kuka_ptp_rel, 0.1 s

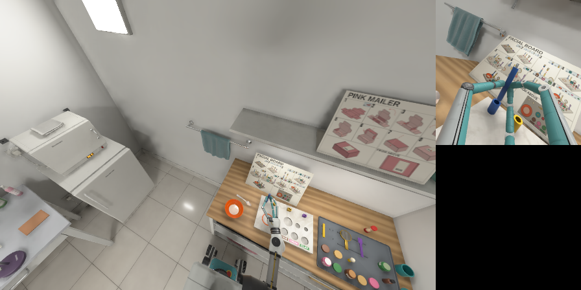R joints -16 4 2 114 73 -20 23, 586 -171 103, 95 31 0, 31 -95 -1, 7, tips 0 -15 199, 7 6 197, -2 6 198. Torso joints 439. Base. Camera 51 23 1163, 62 25 -74, 36 -93 0

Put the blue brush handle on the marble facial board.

GRIP(12.9)
